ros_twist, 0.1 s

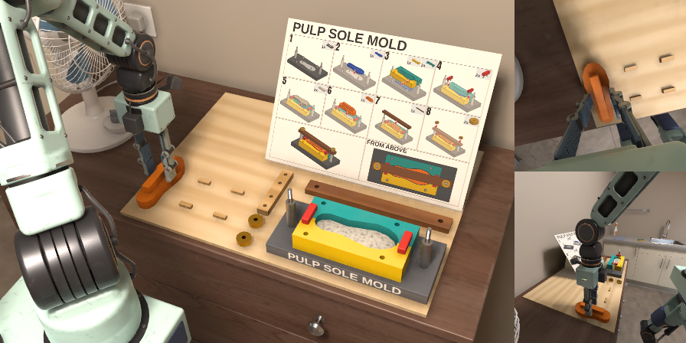R 446 174 56, 0 0 -100, -3 -100 0, 40. Base. Camera -317 -475 896, 65 36 -67, 42 -90 -8

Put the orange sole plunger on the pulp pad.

twist: {linear: {x: -0.001, y: 0.000, z: -0.012}, angular: {x: 0.00, y: 0.00, z: 0.00}}
gripper: {position: 0.040}
cmd_vel: {linear: {x: 0.000, y: 0.000}, angular: {z: 0.00}}
